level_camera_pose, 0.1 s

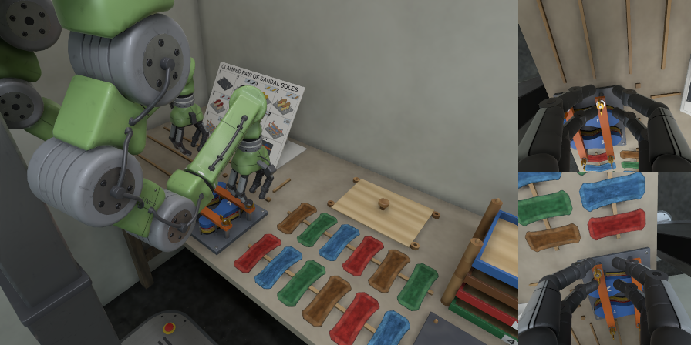R -29 569 684, -1 100 0, -78 0 -62, 22, tips 18 -21 147, 18 18 146, -18 21 146, -18 -17 146. L -222 562 910, 0 100 0, 78 0 62, 22, tips 19 18 146, 18 -20 146, -18 -17 146, -18 19 146. Base. Camera 709, -1 59 81, 100 1 0
R493642421499600500422500438022t500500500i500500500m500500500r500500500 L445641477500600500578500562022t500500500i500500500m500500500r500500500 B500500500

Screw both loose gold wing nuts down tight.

R504637423500600500422500437040t500493500i500510500m500508500r500491501 L435635478500600501578500562039t500509500i500493500m500489501r500509500
